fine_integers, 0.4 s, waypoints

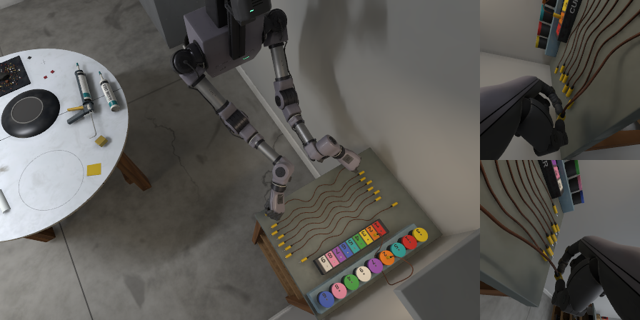R 709 -195 51, -2 -62 -79, 98 -15 10, 0, tips 15 35 108, 22 57 109, 5 43 66, -11 40 59, -27 38 54. L 708 290 51, -1 62 -79, -98 -14 -10, 0, tips 15 -35 108, 22 -56 109, 5 -44 66, -11 -40 59, -27 -38 54. Base. Camera 894 -438 1367, -33 19 -92, 50 86 -1
70916,-19520,5101,19852,16451,-5896,0,1509,3545,10757,2178,5680,10858,500,4350,6643,-1145,4007,5924,-2722,3798,5425,70834,28973,5085,-19754,16522,5824,0,1486,-3535,10824,2171,-5635,10931,500,-4411,6626,-1144,-3991,5886,-2732,-3837,5363,0,0,0

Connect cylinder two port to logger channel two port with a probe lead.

69234,-17882,9406,22281,17706,-3352,0,1794,4888,10133,2074,4451,10145,500,4401,6350,-1154,4182,5596,-2733,3943,5159,68800,26110,9653,-22046,17897,3273,0,1776,-4838,10175,2070,-4479,10241,500,-4512,6290,-1148,-4130,5667,-2737,-3962,5132,18,-3,1
